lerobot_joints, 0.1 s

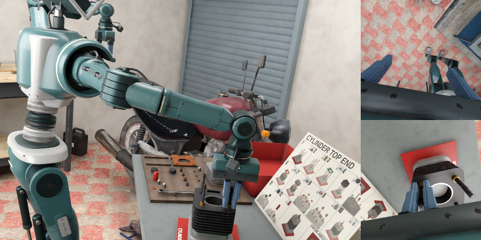R joints 78 101 -90 69 -82 80 -86, 252 -710 152, 1 2 -100, -80 60 0, 11. L joints -9 120 26 112 123 -92 32, 356 348 372, 0 0 -100, 0 -100 0, 110. Torso joints 489. Base. Camera -396 -1345 592, 57 78 -26, 82 -56 12
{"right_j1.pos": 78.4, "right_j2.pos": 101.0, "right_j3.pos": -90.4, "right_j4.pos": 68.8, "right_j5.pos": -82.2, "right_j6.pos": 79.6, "right_j7.pos": -86.3, "right_grip.pos": 10, "left_j1.pos": -9.3, "left_j2.pos": 119.8, "left_j3.pos": 26.1, "left_j4.pos": 112.4, "left_j5.pos": 122.8, "left_j6.pos": -91.6, "left_j7.pos": 32.3, "left_grip.pos": 100, "t1.pos": 488.6, "forward.pos": 0.0, "left.pos": 0.0, "turn_left.pos": 0.0}

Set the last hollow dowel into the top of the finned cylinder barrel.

{"right_j1.pos": 78.0, "right_j2.pos": 101.1, "right_j3.pos": -90.5, "right_j4.pos": 69.7, "right_j5.pos": -83.2, "right_j6.pos": 79.1, "right_j7.pos": -85.4, "right_grip.pos": 0, "left_j1.pos": -9.3, "left_j2.pos": 119.8, "left_j3.pos": 26.2, "left_j4.pos": 112.4, "left_j5.pos": 122.8, "left_j6.pos": -91.6, "left_j7.pos": 32.3, "left_grip.pos": 100, "t1.pos": 488.6, "forward.pos": -0.1, "left.pos": -0.1, "turn_left.pos": 0.0}
